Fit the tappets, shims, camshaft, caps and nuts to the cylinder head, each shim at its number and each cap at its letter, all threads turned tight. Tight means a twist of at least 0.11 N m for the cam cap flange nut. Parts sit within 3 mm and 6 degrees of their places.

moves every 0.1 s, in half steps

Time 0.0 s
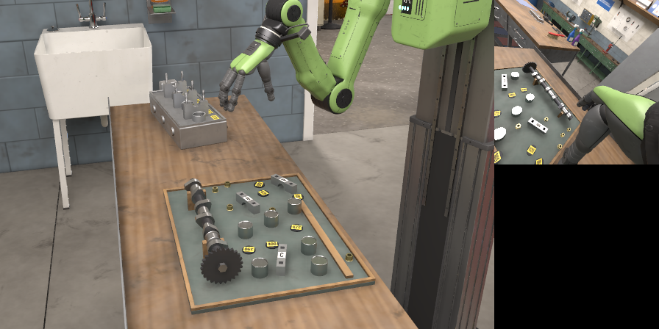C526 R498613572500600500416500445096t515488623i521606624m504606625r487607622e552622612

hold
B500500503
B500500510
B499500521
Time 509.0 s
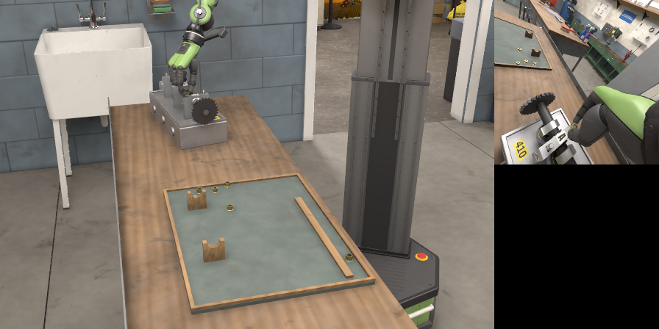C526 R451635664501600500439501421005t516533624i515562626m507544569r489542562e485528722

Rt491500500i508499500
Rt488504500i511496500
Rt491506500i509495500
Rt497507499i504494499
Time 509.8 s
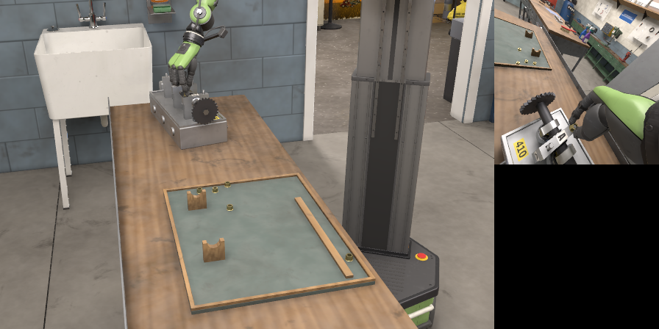C526 R451635664501600500439501421000t506539625i524555626m507544569r489542562e485528722

Rt508505499i497496498
hold
Rt509506498i496495498
Rt509507497i496494497
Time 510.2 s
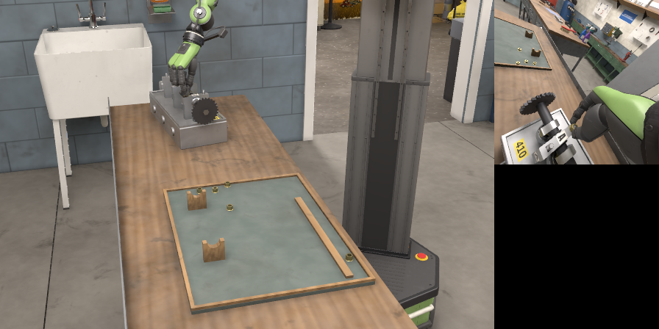C526 R451635664501600500439501421000t509537625i521557626m507544569r489542562e485528722

Rt509507497i496494497
Rt508508497i497493497
hold
Rt503500500i498500500
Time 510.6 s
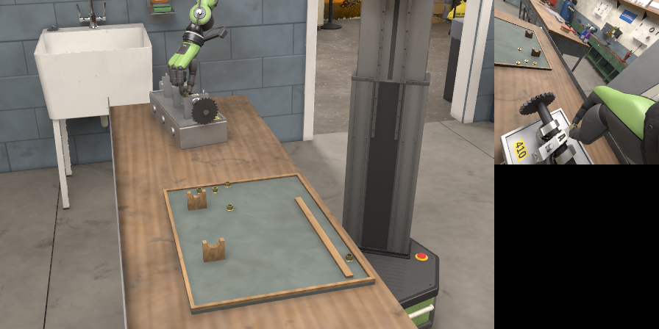C526 R451635664501600500439501421001t514536624i516559626m507544569r489542562e485528722

Rt503497500i499503500
Rt502495500i499504500
Rt499496500i502503500
Rt493499500i507501500
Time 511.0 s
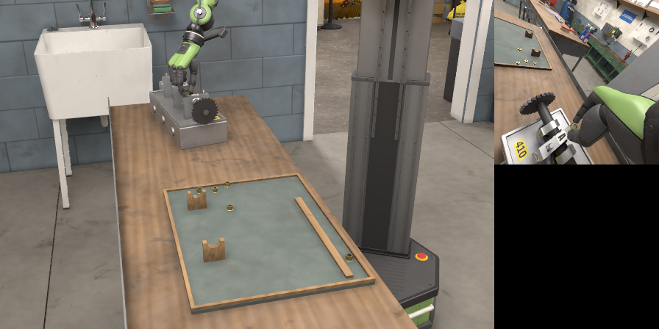C526 R451635664501600500439501421007t516532624i516563626m507544569r489542562e485528722

Rt488503500i510497500
Rt488506500i510495500
Rt494507499i505494499
Rt502508499i500493499
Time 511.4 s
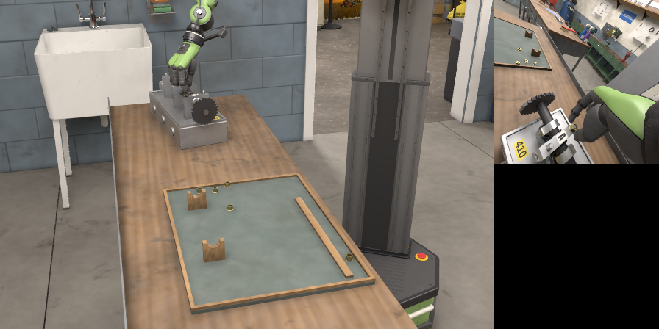C526 R451635664501600500439501421000t504537624i527558625m507544569r489542562e485528722

Rt507509499i496491498
Rt507508499i495491498
Rt508505500i497495499
Rt508505499i497495498
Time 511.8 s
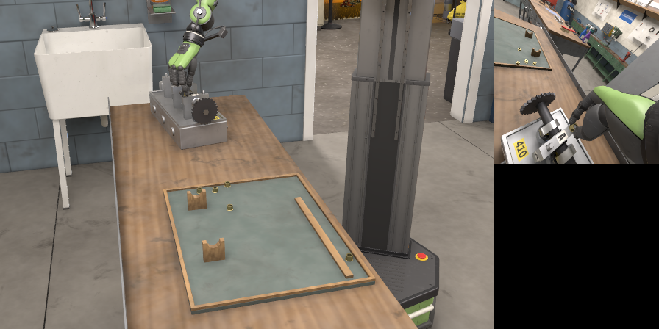C526 R451635664501600500439501421000t506539625i524555626m507544569r489542562e485528722

Ri497496498
Rt508506498i496495497
Rt509506498
Rt509507497i496494497
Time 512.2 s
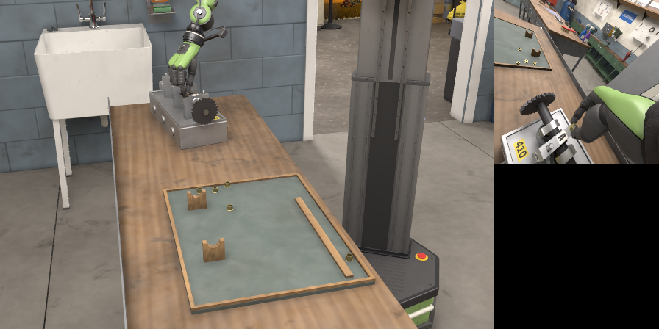C526 R451635664501600500439501421000t510537625i520558626m507544569r489542562e485528722

Rt509507497
Rt508508497
hold
Rt503498500i499502500
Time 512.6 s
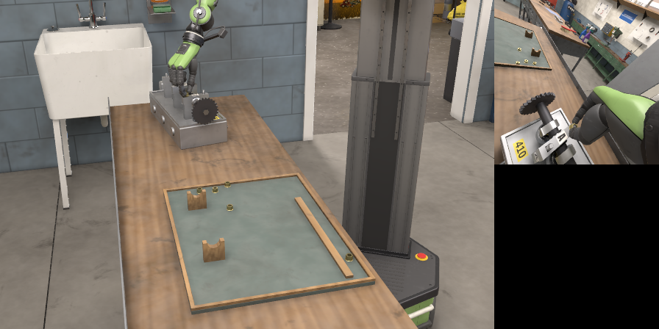C526 R451635664501600500439501421001t515536624i517559626m507544569r489542562e485528722

Rt502495500i498504500
Rt500495500i499504500
Rt495497500i504502500
Rt490501500i509499500
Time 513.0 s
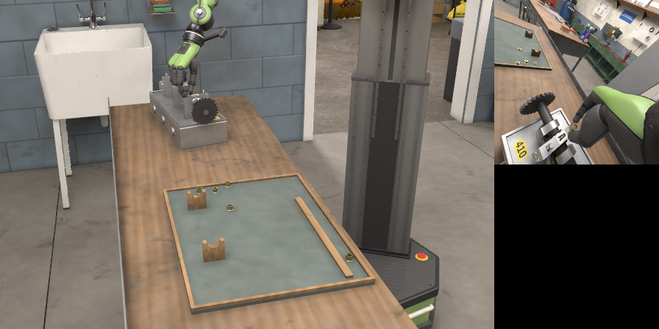C526 R451635664501600500439501421008t515531624i516563626m507544569r489542562e485528722

Rt488505500i511496500
Rt492507500i508494500
Rt499508499i502493499
Rt505509499i497491498
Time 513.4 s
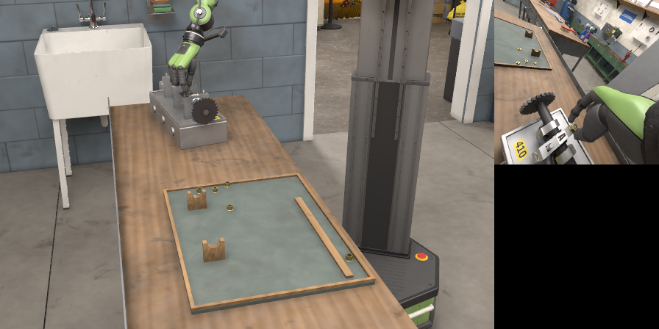C526 R451635664501600500439501421000t505538624i527556625m507544569r489542562e485528722

Rt507509499i495491498
Rt508506500i496495499
hold
Rt508505499i497496498
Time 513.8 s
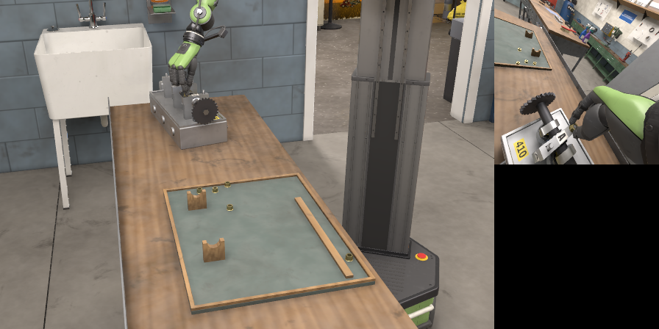C526 R451635664501600500439501421000t507538625i523555626m507544569r489542562e485528722

Rt509506498i497495498
Ri496495497
Rt509507497i496494497
Rt508507497i496493497
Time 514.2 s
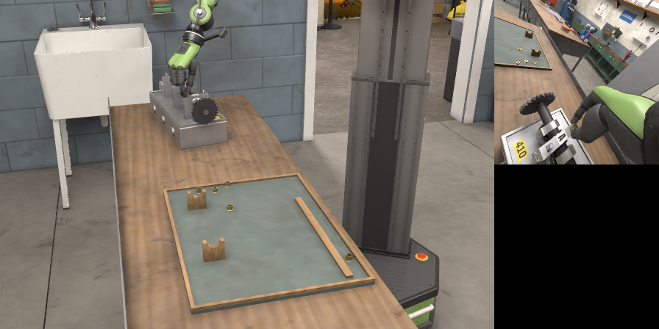C526 R451635664501600500439501421000t510536625i519558626m507544569r489542562e485528722

Rt508508497
Ri499492498
Rt503499500i499501500
Rt502496500i499504500
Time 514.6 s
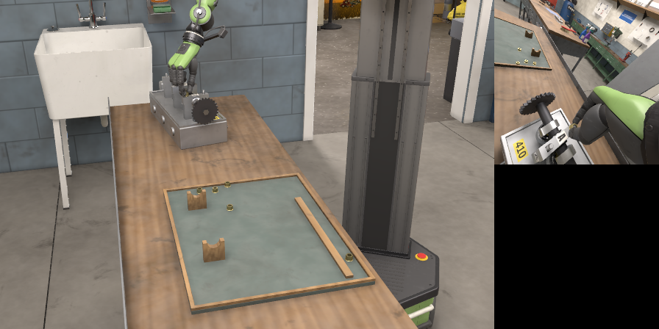C526 R451635664501600500439501421002t515535624i516560626m507544569r489542562e485528722

Rt501495500
Rt497497500i502503500
Rt492500500i507500500
Rt489504500i511497500
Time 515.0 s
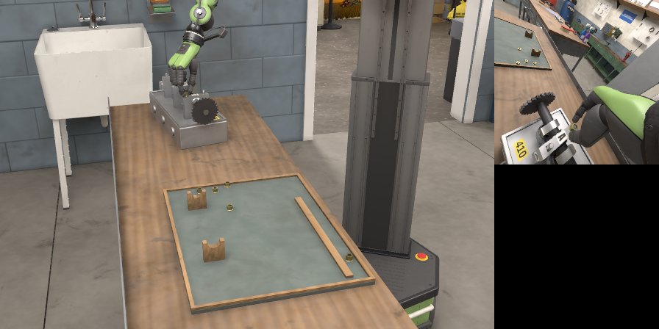C526 R451635664501600500439501421007t511532624i520563626m507544569r489542562e485528722

Rt490506500i510495500
Rt496507499i505494499
Rt502508499i498492498
Rt507509499i495490498
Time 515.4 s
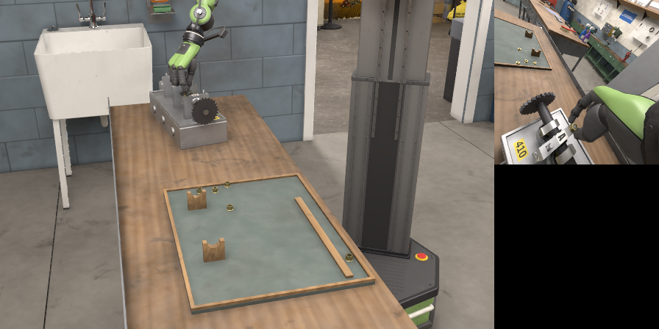C526 R451635664501600500439501421000t505539624i525555625m507544569r489542562e485528722

Rt508506500i496493499
Ri497495499
Rt507505499
Rt508505498i497496497
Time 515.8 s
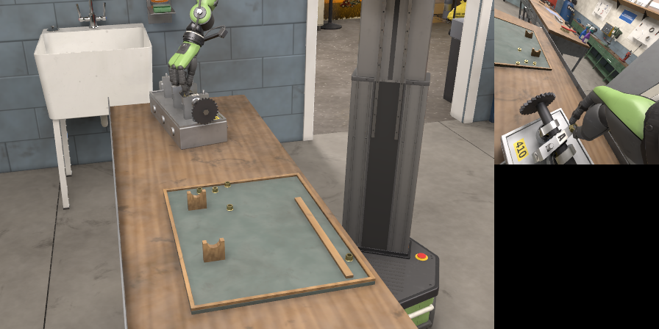C526 R451635664501600500439501421000t507538625i523555626m507544569r489542562e485528722

Rt509506498i496495498
Rt509506498
Rt509507498i496494498
Rt508508497i497493497
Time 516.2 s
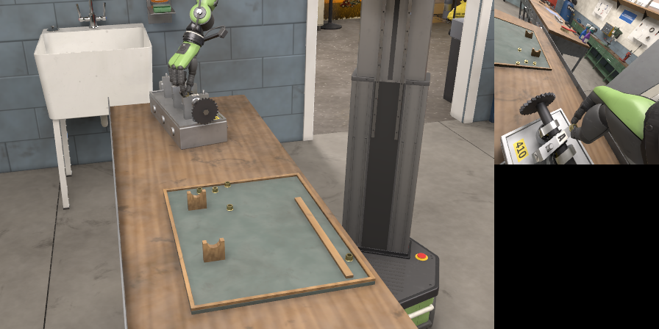C526 R451635664501600500439501421000t511536625i518558626m507544569r489542562e485528722

Rt508508497
Rt504500500i498500500
Rt503497500i499502500
Rt502495500i499504500
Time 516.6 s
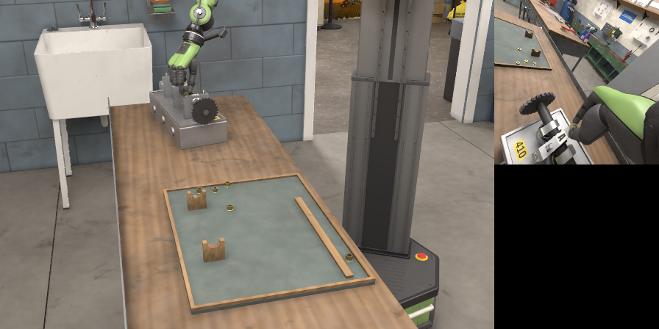C526 R451635664501600500439501421004t516534625i516561626m507544569r489542562e485528722

Rt500496499i501503499
Rt494498500i505501500
Rt489502500i509498500
Rt488505500i511495500
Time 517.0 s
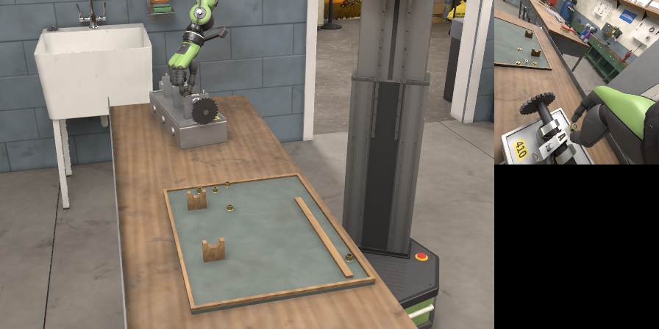C526 R451635664501600500439501421007t511531624i520562626m507544569r489542562e485528722

Rt493507500i507494500
Rt500508500i501493499
Rt506509499i496491498
Rt508509498i495491497
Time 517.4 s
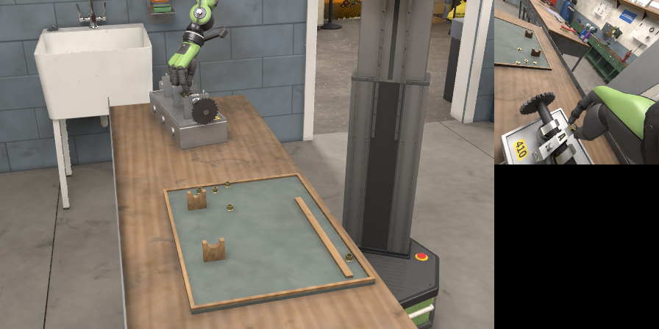C526 R451635664501600500439501421000t506539624i525554625m507544569r489542562e485528722

Rt508506499i497495498
Ri497496498
Rt508505499i497496498
Rt508505498i496495498
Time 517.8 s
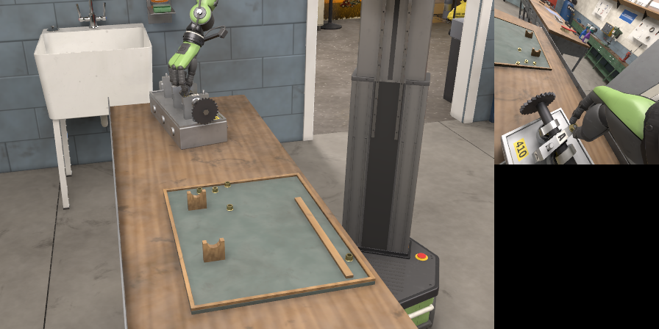C526 R451635664501600500439501421000t507538625i523556625m507544569r489542562e485528722

Rt509506498i496495498
Rt509507498i496494498
Ri497493497
Rt508508497
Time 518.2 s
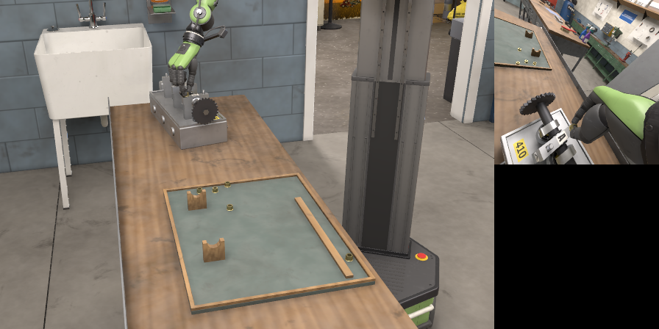C526 R451635664501600500439501421000t513536625i517559626m507544569r489542562e485528722

Ri499492497
Rt504498500i499501500
Rt503496500i499504500
Rt500496500
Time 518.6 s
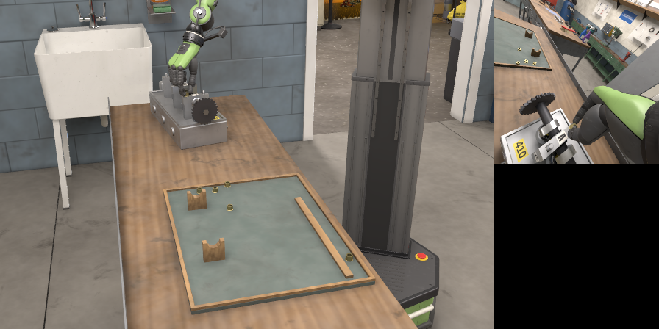C526 R451635664501600500439501421005t517533625i516561626m507544569r489542562e485528722

Rt496497500i503502500
Rt491500500i508499500
Rt488504500i511496500
Rt491506500i509495500
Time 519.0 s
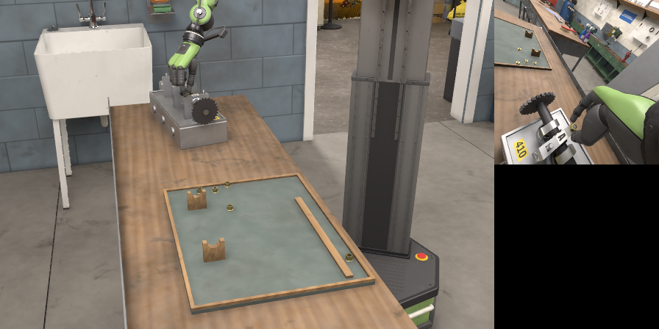C526 R451635664501600500439501421004t507533625i525560626m507544569r489542562e485528722

Rt497507499i503494499
Rt503508499i497492498
Rt507509499i495491498
Rt508506500i496494499
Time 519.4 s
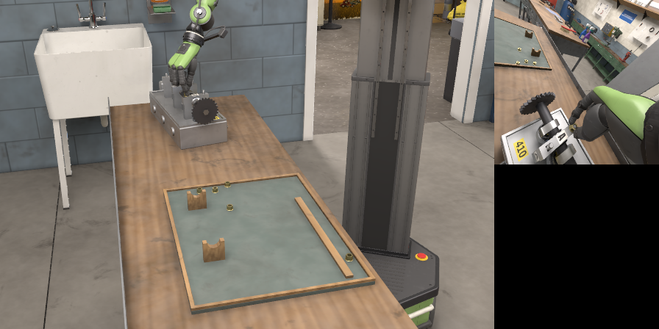C526 R451635664501600500439501421000t506539624i525555625m507544569r489542562e485528722

Rt507505499
Rt507505499i497496498
Rt508506498
Rt508506498i496495497
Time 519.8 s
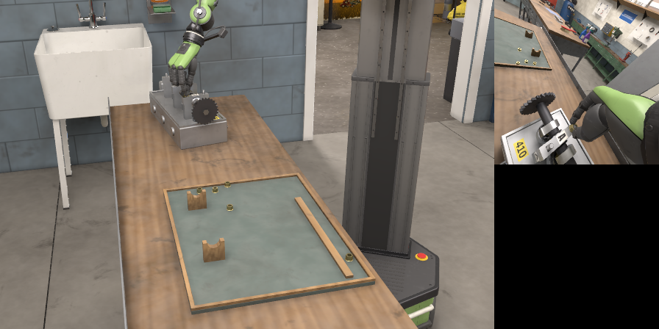C526 R451635664501600500439501421000t508538625i522556626m507544569r489542562e485528722

Rt509506497i496494497
Rt509507497i496494497
Rt508508497
Rt507508498i499492498
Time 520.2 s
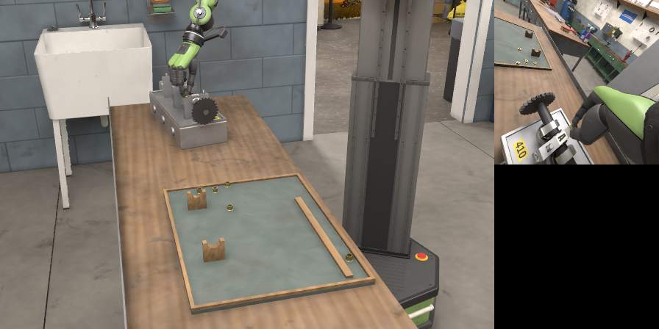C526 R451635664501600500439501421000t513536624i517559625m507544569r489542562e485528722

Rt504500500i499500500
Rt503497500i499503500
Rt502495500i499504500
Rt498496500i501503500
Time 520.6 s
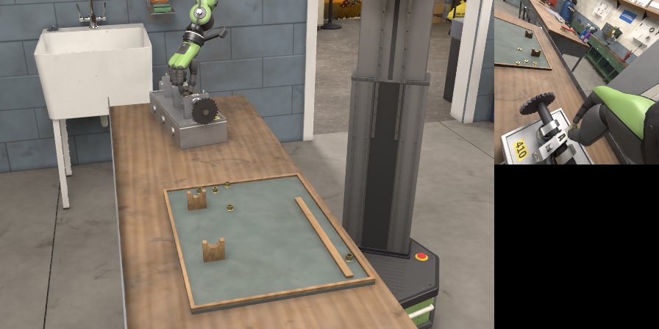C526 R451635664501600500439501421005t517533624i516562626m507544569r489542562e485528722

Rt493499500i506501500
Rt489503500i510497500
Rt488506500i510495500
Rt494506500i506494500
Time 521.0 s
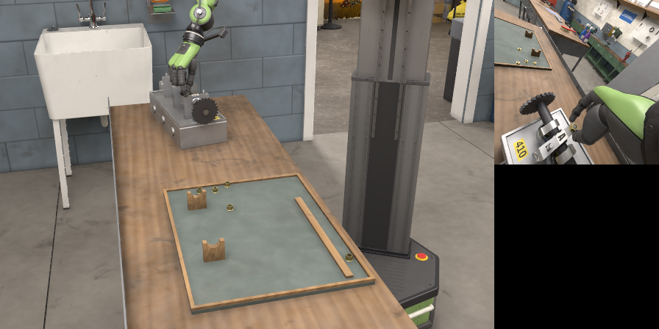C526 R451635664501600500439501421002t505535625i526560626m507544569r489542562e485528722

Rt501508499i500492498
Rt507509499i496491498
Rt507509499i495491498
Rt507505499i496495499
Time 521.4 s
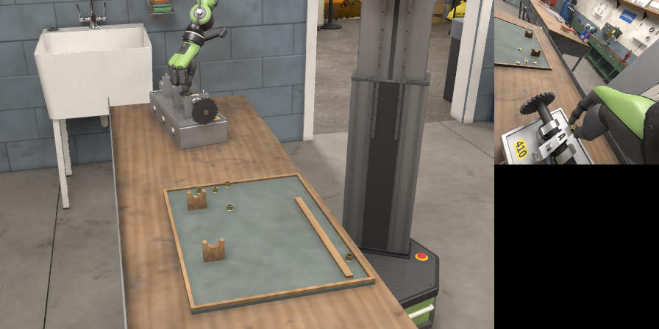C526 R451635664501600500439501421000t506539624i525554625m507544569r489542562e485528722

Rt508505499i497496498
Ri497496498
Rt509506498i497496497
Rt509506498i496495498
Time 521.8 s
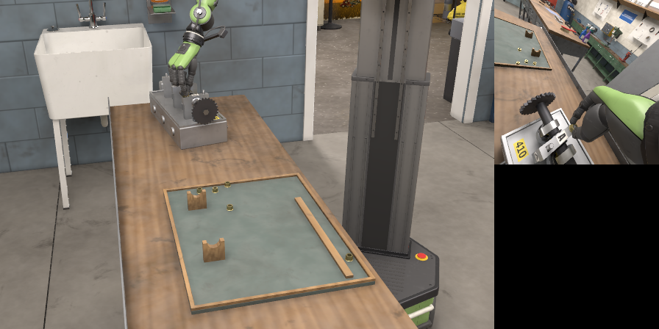C526 R451635664501600500439501421000t509537625i521557626m507544569r489542562e485528722

Rt509507497i496494497
Rt508507497
Rt507508497i498492497
hold
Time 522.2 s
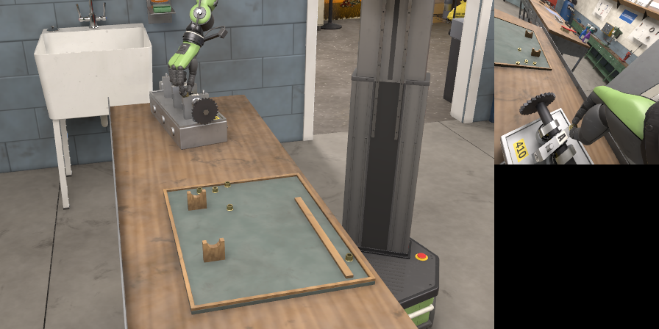C526 R451635664501600500439501421001t514536624i516559626m507544569r489542562e485528722

Rt503498500i499502500
Rt502495500i499504500
Rt500495500i500504500
Rt495497500i504502500
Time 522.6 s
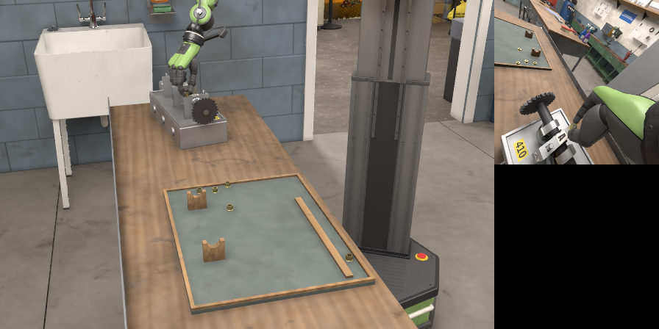C526 R451635664501600500439501421006t516532624i515562626m507544569r489542562e485528722

Rt490501500i509499500
Rt488505500i511496500
Rt492507500i508494500
Rt499508500i502493499
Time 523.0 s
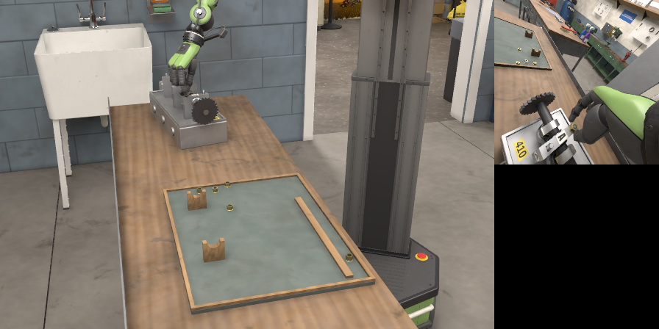C526 R451635664501600500439501421002t504535624i527560626m507544569r489542562e485528722

Rt505509499i497491498
Rt507509499i495491498
Rt508505499i496495499
hold
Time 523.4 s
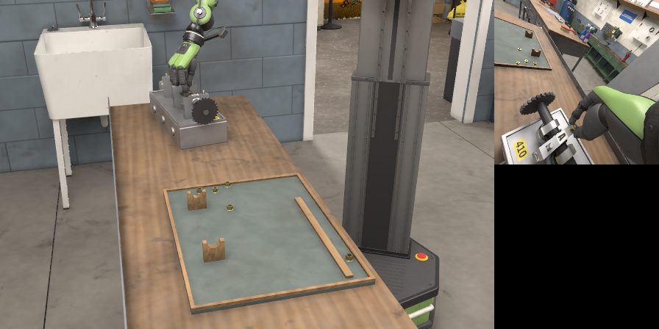C526 R451635664501600500439501421000t506540624i524555626m507544569r489542562e485528722

Rt508505499i497496498
Rt508505499i497495498
Rt509506498i497495497
Ri496494497
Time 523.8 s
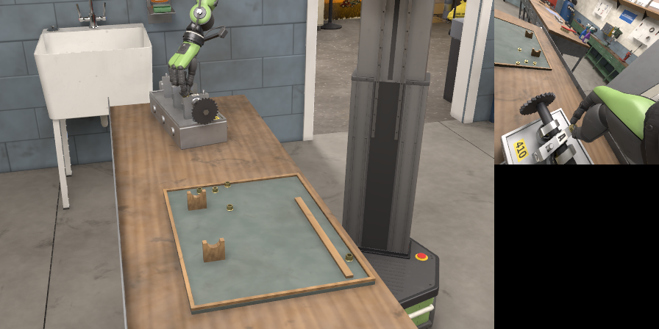C526 R451635664501600500439501421000t509537624i521557626m507544569r489542562e485528722

Rt509507497
Ri497493497
Rt508508497
Rt504499500i498501500
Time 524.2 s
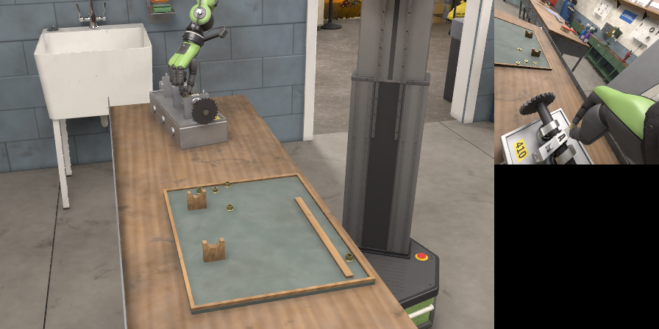C526 R451635664501600500439501421000t514536624i516559625m507544569r489542562e485528722

Rt503496500i499504500
Rt501495500i499504500
Rt497496500i502503500
Rt492500500i507500500
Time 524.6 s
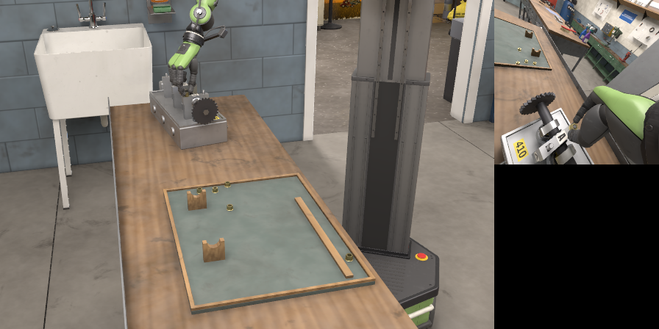C526 R451635664501600500439501421007t516532624i516563625m507544569r489542562e485528722

Rt489504500i511497500
Rt489506500i510495500
Rt495507500i504494500
Rt502508500i499492499
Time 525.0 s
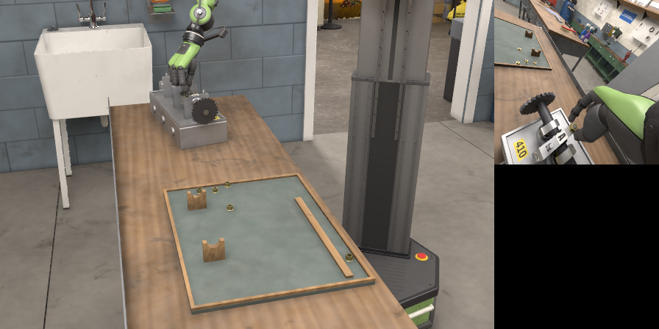C526 R451635664501600500439501421000t504537624i527558626m507544569r489542562e485528722

Rt507509499i495490498
Rt509506499i496493498
hold
Ri497495498
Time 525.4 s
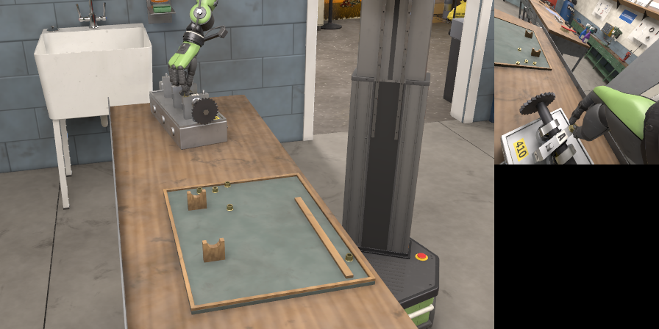C526 R451635664501600500439501421000t507539624i524555626m507544569r489542562e485528722

Rt508505499i497495498
Rt508505498i496495497
Rt509506497i496495497
Rt509507497i496494497
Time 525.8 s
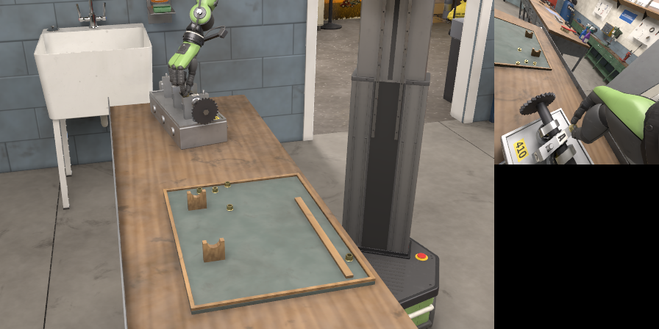C526 R451635664501600500439501421000t510537624i519558625m507544569r489542562e485528722

Rt509507498
hold
Rt504500500i499500500
Rt503497500i499502500
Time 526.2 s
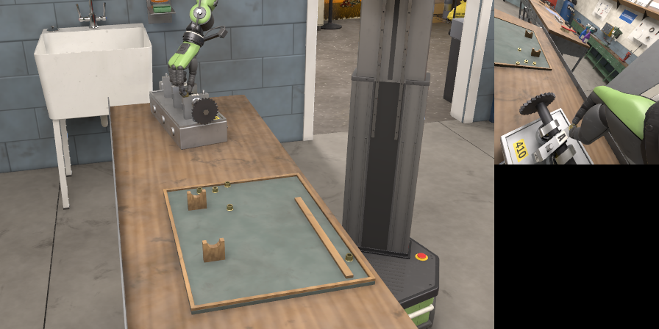C526 R451635664501600500439501421002t515535624i516560626m507544569r489542562e485528722

Rt503495500i499504500
Rt499496500i500503500
Rt494498500i505501500
Rt489502500i509498500
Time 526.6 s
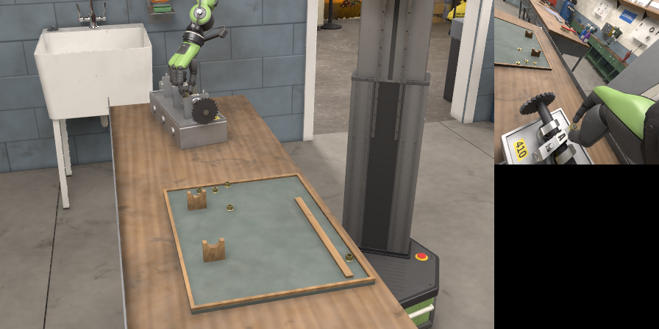C526 R451635664501600500439501421007t515531624i517563626m507544569r489542562e485528722

Rt489505500i511495500
Rt493507500i507494500
Rt500508499i501493499
Rt505509499i496491498
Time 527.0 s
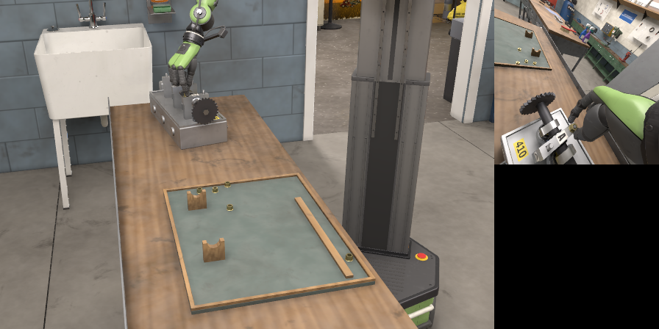C526 R451635664501600500439501421000t505538624i526556625m507544569r489542562e485528722

Rt507509499i495491498
Rt507505500i496495499
Rt507505499i497496498
Rt508505499i497496498
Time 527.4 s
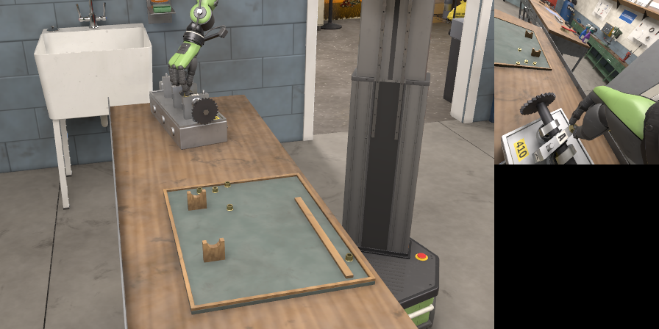C526 R452635664501600500439501421000t506538625i523555626m507544569r489542562e485528722

Rt509505498i497496498
Rt509506498i496495498
Rt509507497
Rt509507497i497493497
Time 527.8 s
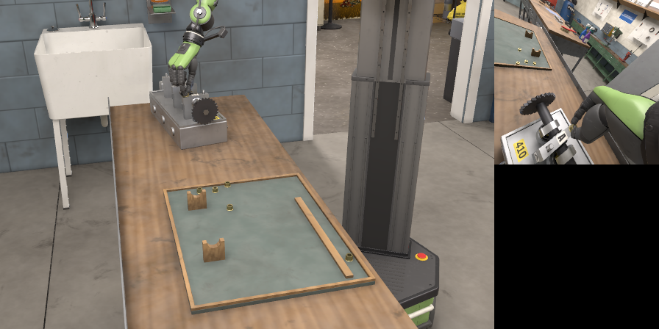C526 R451635664501600500439501421000t511536624i519558626m507544569r489542562e485528722

Rt508508497
Ri499492497
Rt503498500i498502500
Rt502495500i498504500
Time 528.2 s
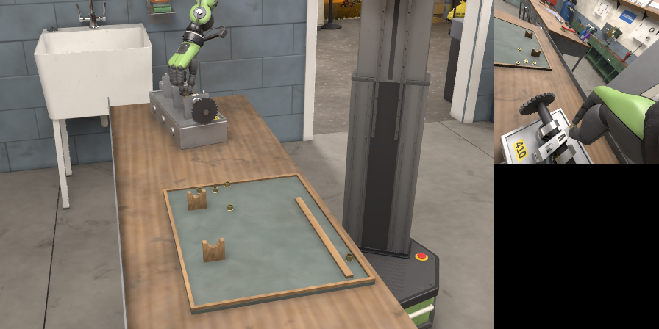C526 R451635664501600500439501421002t516535624i516560626m507544569r489542562e485528722

Rt501495500i499504500
Rt496497500i503502499
Rt491500500i508500500
Rt488504500i511497500
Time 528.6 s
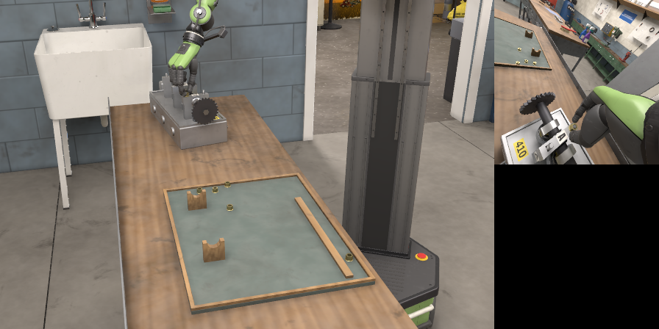C526 R451635664501600500439501421007t510532624i521562626m507544569r489542562e485528722

Rt491506500i509495500
Rt497507500i503493499
Rt504509499i498492498
Rt507509499i495491498
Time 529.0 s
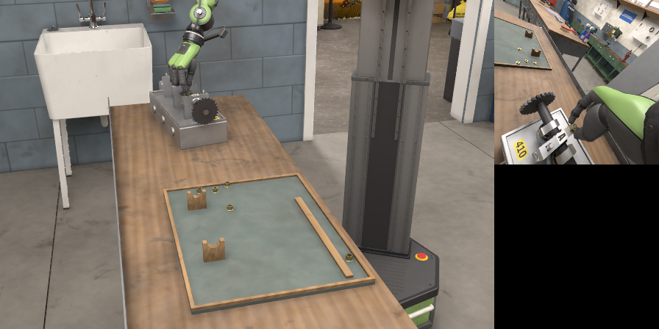C526 R451635664501600500439501421000t506539624i525555625m507544569r489542562e485528722

Rt508506500i496494499
Rt507505499
Rt508505499
Rt508505498i497496498
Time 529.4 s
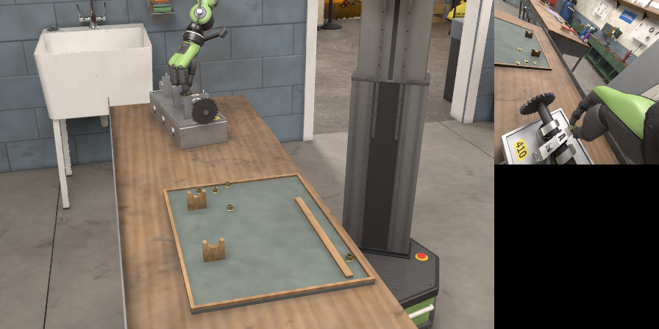C526 R451635664501600500439501421000t507539624i523555626m507544569r489542562e485528722

Rt509506498
Rt509506498i496495498
Rt509507498i496494498
hold
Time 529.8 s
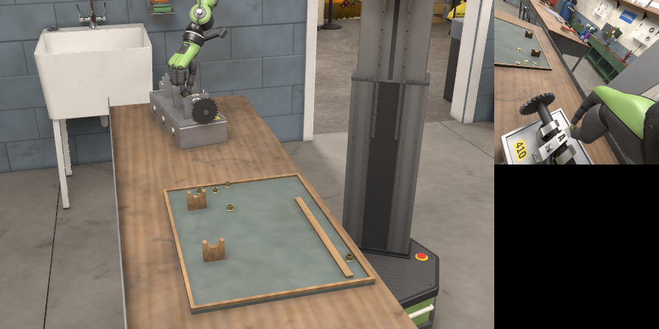C526 R451635664501600500439501421000t512536624i518558626m507544569r489542562e485528722

Rt507508497
Rt504499500i498501500
Rt504496500i499504500
Rt503495500i499505499
